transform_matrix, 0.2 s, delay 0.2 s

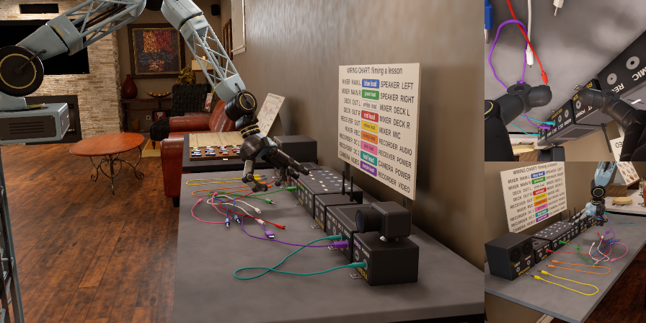R 770 -123 102, 22 -38 -90, 95 27 12, 32, tips 0 -29 158, 30 124 157, 0 26 160, -30 123 158. Camera 285 -1398 469, 29 94 -20, 95 -30 -3
matrix: -0.200 0.954 0.223 0.770 0.885 0.273 -0.376 -0.123 -0.420 0.122 -0.899 0.102; gripper: 0.032; thumb: 0.000 -0.029 0.158; index: 0.030 0.124 0.157; middle: 0.000 0.026 0.160; ring: -0.030 0.123 0.158

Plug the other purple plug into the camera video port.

matrix: 0.081 0.992 0.094 0.734 0.901 -0.032 -0.433 -0.209 -0.427 0.119 -0.896 0.081; gripper: 0.031; thumb: 0.000 -0.028 0.158; index: 0.030 0.125 0.157; ring: -0.030 0.125 0.157
